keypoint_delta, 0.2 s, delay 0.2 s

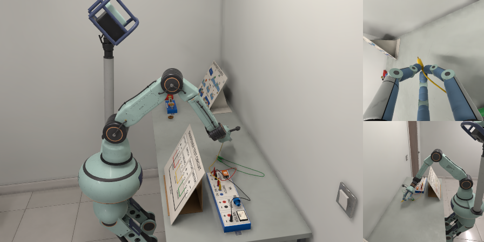R 216 958 1614, 29 55 78, -25 83 -50, 5, tips 0 -14 148, 8 5 147, -7 4 147. Base. Camera 1054, -2 47 88, 100 4 0

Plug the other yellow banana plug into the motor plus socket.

R500500500499504498501496503t500510496i497497500m501500500 B500500500
